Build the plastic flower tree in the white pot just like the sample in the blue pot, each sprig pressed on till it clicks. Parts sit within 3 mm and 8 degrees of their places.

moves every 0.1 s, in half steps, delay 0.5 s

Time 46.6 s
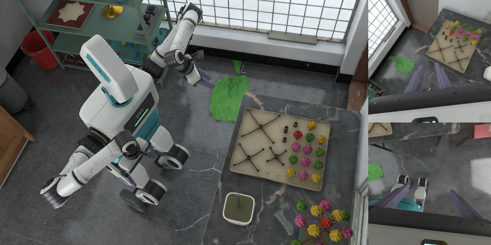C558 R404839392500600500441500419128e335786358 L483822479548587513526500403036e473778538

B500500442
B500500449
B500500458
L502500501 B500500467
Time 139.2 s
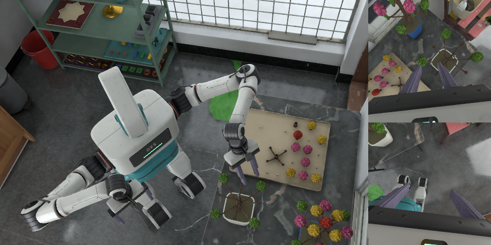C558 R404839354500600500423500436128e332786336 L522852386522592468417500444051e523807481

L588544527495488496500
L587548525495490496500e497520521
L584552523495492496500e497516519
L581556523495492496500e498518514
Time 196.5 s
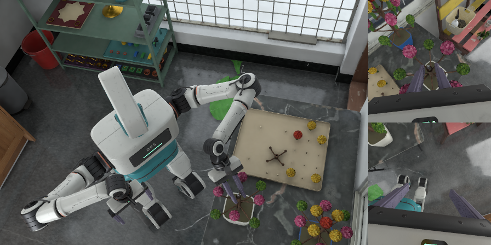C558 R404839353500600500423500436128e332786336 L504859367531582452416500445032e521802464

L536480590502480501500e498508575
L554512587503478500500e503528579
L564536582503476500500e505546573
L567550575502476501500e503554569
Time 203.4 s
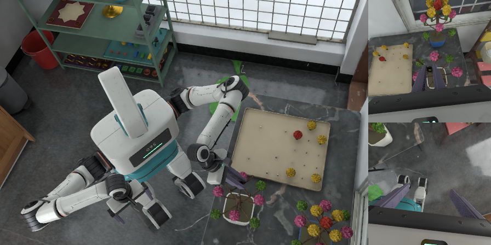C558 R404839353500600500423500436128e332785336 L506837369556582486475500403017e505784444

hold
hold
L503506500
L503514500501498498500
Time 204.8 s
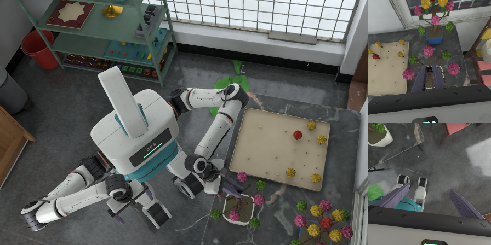C558 R404839354500600500423500436128e332786336 L505847368556581486475500403017e507788441

L501518498
L500520500
L500516500500500500513
hold
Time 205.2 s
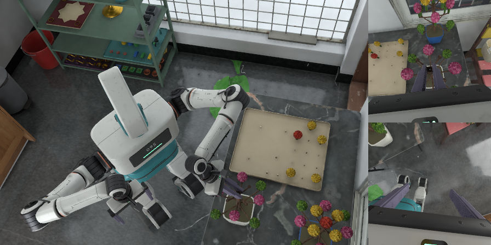C558 R404839354500600500423500436128e332786336 L505849368556582486475500403017e507789441

hold
hold
hold
hold
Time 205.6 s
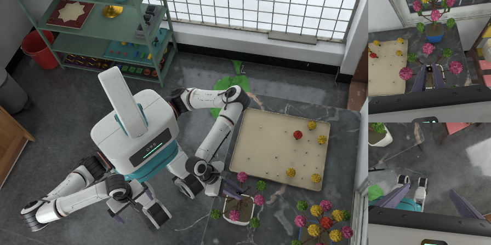C558 R404839354500600500423500436128e332786336 L505853368556581486475500403017e507790440

hold
hold
L504478501
L509456505
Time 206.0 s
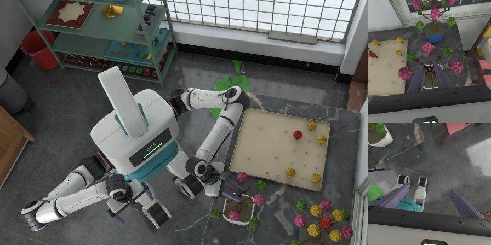C558 R404839354500600500423500436128e332786336 L505853368556582486475500403030e508790440

L530450521500500503500
L555458537502500504521
L574476549502500504500
L580500554502500504500e535518576
L583518554502498504500e532524576
L582528553500498506500
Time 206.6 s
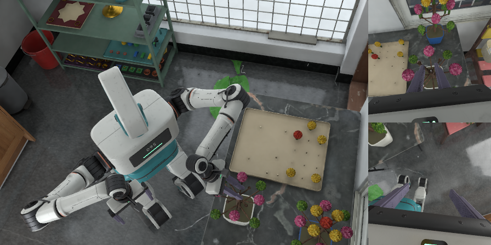C558 R404839353500600500423500436128e332786336 L508846370556582486475500403030e508788444

L577538551502500507500
L576544553503500505500
L574550549503498505500
L570554548502498507500
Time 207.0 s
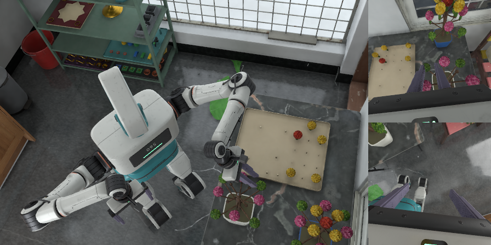C558 R404839354500600500423500436128e332786336 L525844381553584487475500403047e516792460

L567560545500500506500
L564566542500500506500
L561570540502498504500e504530538
L558574537502498504500
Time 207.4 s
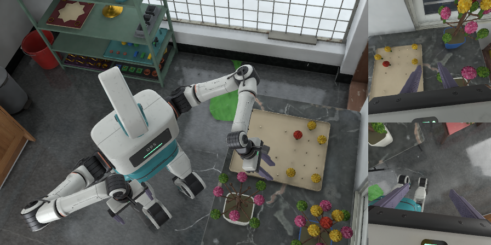C558 R404839354500600500423500436128e332786336 L542854393548587488476500403051e521802474

L552578535502500504500
L546584532502500504500
L534582525
L522576514
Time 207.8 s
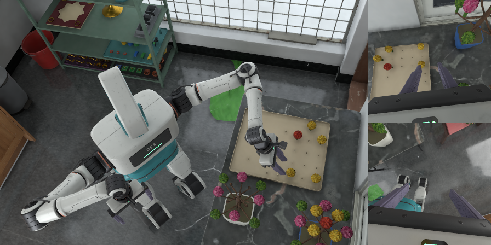C558 R404839354500600500423500436128e332786336 L556869402544589489476500403051e523810485

L510560506
L503542503
L500522500
hold
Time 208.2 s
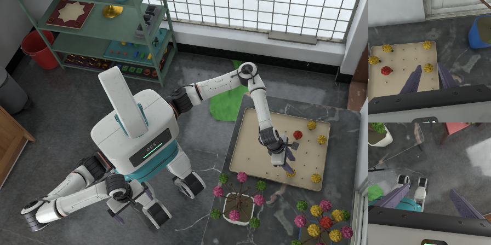C558 R404839354500600500423500436128e332786336 L566887409541591490476500403051e524818489

hold
hold
L499516502499500502500
L497534500
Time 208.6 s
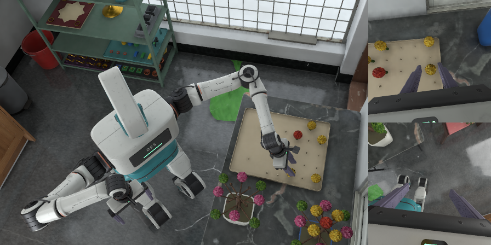C558 R404839354500600500423500436128e332786336 L567896410541591490476500403051e524821489

L499546502
L500546500
L500540500e502504491
L500530500
L501514498
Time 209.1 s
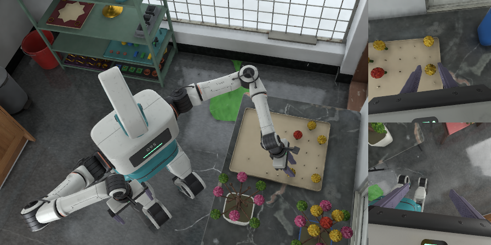C558 R404839354500600500423500436128e332786336 L567899410541591490476500403051e524822489

hold
hold
L499500502500500500460
L500500500500500500460
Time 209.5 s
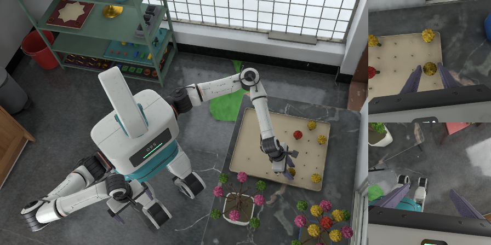C558 R404839354500600500423500436128e332785336 L567908410541591490476500403051e525824487

L500500500500500500460
hold
L500500500500500500460
L500500500500500500490
L500500500500500500490
L500500500500500500490
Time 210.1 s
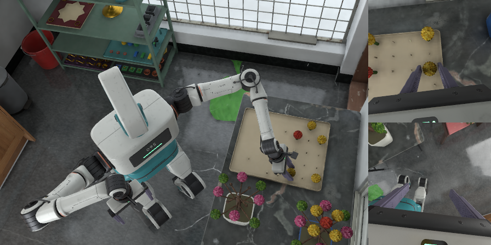C558 R404839354500600500423500436128e332786336 L567909410541591490476500403051e525824487

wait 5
L498474499
L497446497
L485424490
L470414479
L460410473
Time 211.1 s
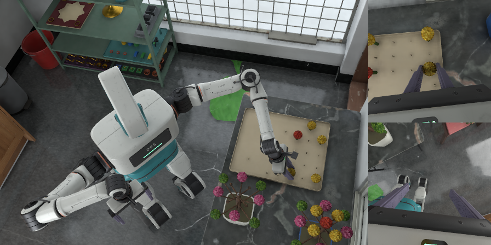C558 R404839354500600500423500436128e332786336 L567909410541591490476500403040e525824487

L451410468e497462479
L447412464500502500500e497458470
L443416461e495456466
L442418460e494458461
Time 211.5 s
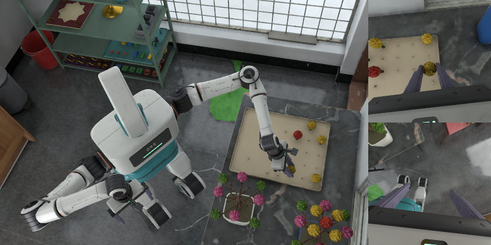C558 R404839354500600500423500436128e332786336 L564894408541591489476499403040e524820488

L440420459
L438422459502502501500
L438422459
L437422456
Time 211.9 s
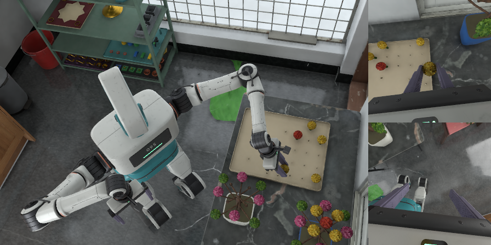C558 R404839354500600500423500436128e332786336 L552875400541590489475499403040e523811483

L436426455
L433428455e469450447
L433432455500502500500
L433442455
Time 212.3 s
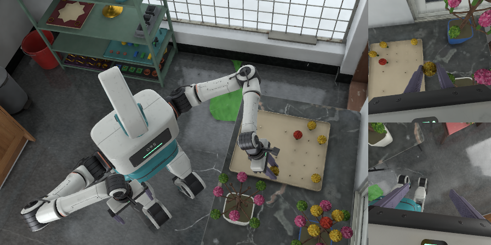C558 R404839354500600500423500436128e332785336 L539857391541591489475500403040e521802472

L439462457
L461496471
L485522490
L498524499
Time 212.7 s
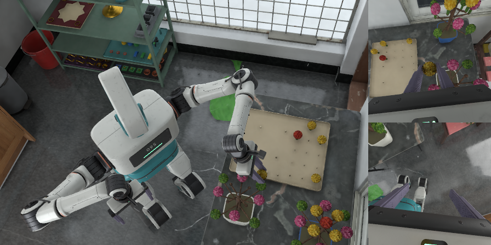C558 R404839354500600500423500436128e332786336 L524841381541591489474500403040e515791460

hold
hold
hold
L502506501
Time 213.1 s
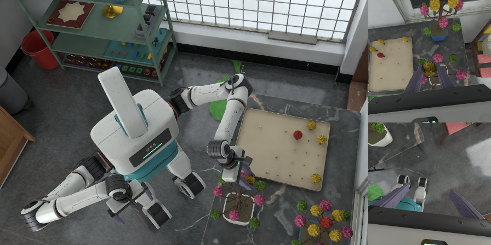C558 R404839353500600500423500436128e332786336 L515838374541591489474500403040e511789452

L502514501
L500516500
L500514500
L500512500499500502500
L502512501497500503500
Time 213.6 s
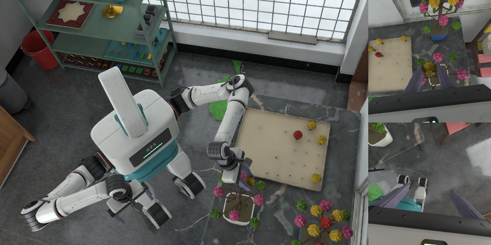C558 R404839354500600500423500436128e332786336 L515839374541591489474500404040e512789453

L502512501498500506500
L502512501496500507500
hold
L500502500
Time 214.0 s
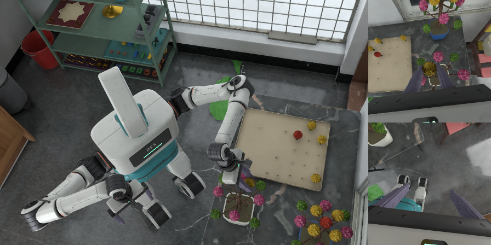C558 R404839354500600500423500436128e332786336 L515843375540591489474500404040e513791453

hold
hold
L501506498497500503500
L503512500496500507500
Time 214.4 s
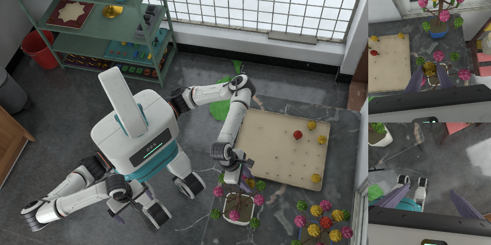C558 R404839354500600500423500436128e332786336 L516845375537592486474496404040e515793455

L502518501496500507500
L500524500498500506500
L500526500
L498528499502500504500
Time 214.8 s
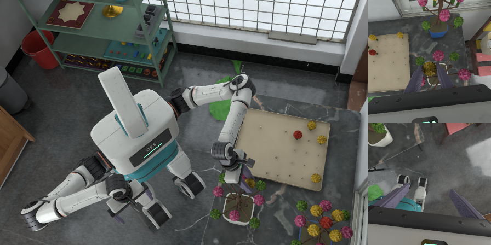C558 R404839354500600500423500436128e332786336 L516845375536592486474496404040e515793455

hold
L497524500
L497512500504500501500
L497500500507500495500e489486488
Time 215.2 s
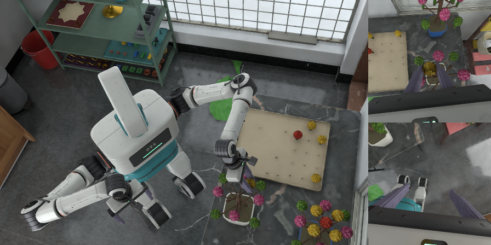C558 R404839354500600500423500436128e332786336 L516846375533593483474491404040e516794457

L494490498513502485500e478474470
L493484496515502476500e470470458
L494488498510500482500
hold
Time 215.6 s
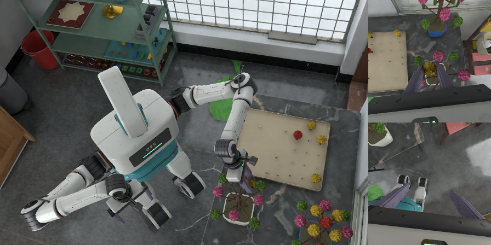C558 R404839354500600500423500436128e332786336 L516847375534593483475491404040e516794457

hold
L504506501495500512500
L506510502491500519511
L506508502492500515500
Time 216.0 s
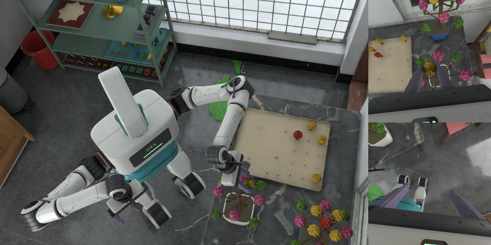C558 R404839353500600500423500436128e332786336 L515844374545589491474504403040e511789450

hold
hold
hold
hold
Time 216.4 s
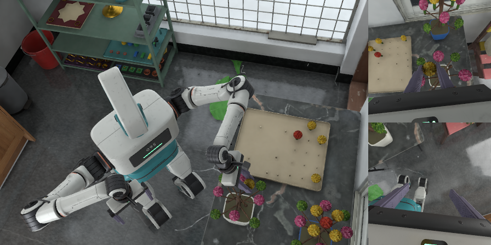C558 R404839354500600500423500436128e332786336 L516845375539591488474498403040e513791453

L500478500
L504454501
L525440508
L551444518500500497500
L574472525
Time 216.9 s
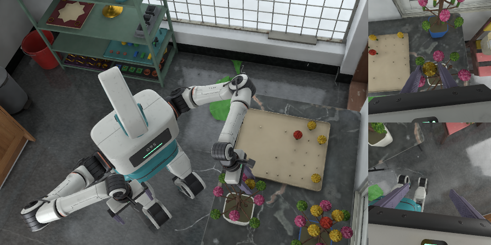C558 R404839354500600500423500436128e332786336 L516846375537592487474496403051e514792454

L588504529501500496500
L593528531501500496500
L590540531500498494500e521528540
L587548528500498494500e518528537
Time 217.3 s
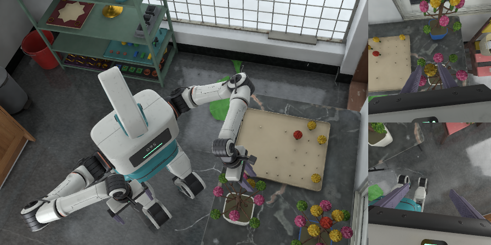C558 R404839354500600500423500436128e332786336 L520835376537592487474496403051e513789457

L584552528500500494500e518532534
L583554527500500494500
L583556527500498494500
L578560526500498494500
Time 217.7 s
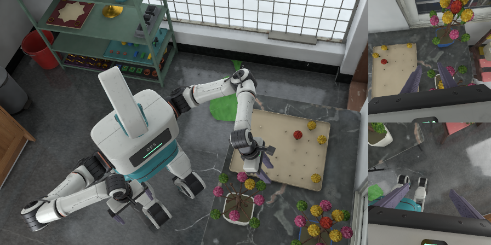C558 R404839354500600500423500436128e332786336 L539837382539591487474497403051e518795465

L577562525500500494500
L577564525500500494500
L574566525500498494500
L570570524
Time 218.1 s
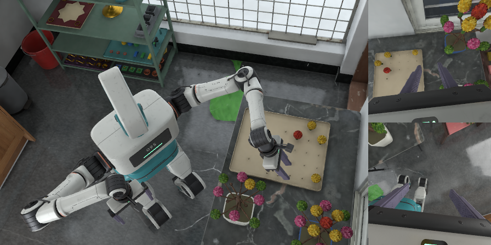C558 R404839354500600500423500436128e332786336 L557849389543590487475498403051e521802472

L568572522498500496500
L564576521500500494500
L555580519e505526497
L542580513
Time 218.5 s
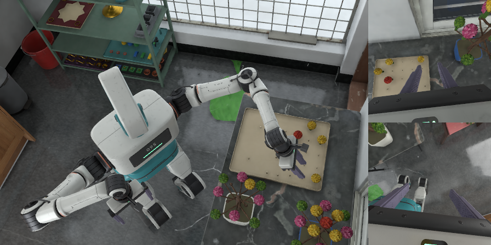C558 R404839354500600500423500436128e332786336 L574863395546588488476499403051e524810475

L527574508
L514560505
L504542501
L500522500
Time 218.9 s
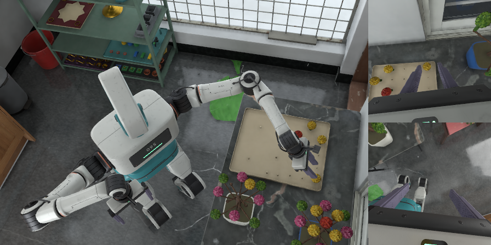C558 R404839354500600500423500436128e332786336 L589880400548587488476500403051e525817476

hold
hold
hold
L498516499
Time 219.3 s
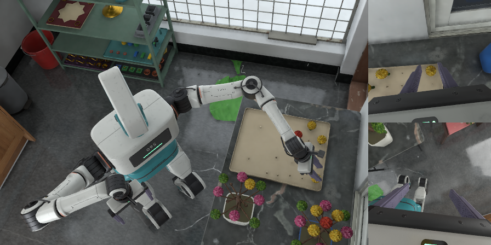C558 R404839354500600500423500436128e332786336 L594895402548587488476500403051e526822474

L498534499
L498546499500498500500
L500546500
L500540500
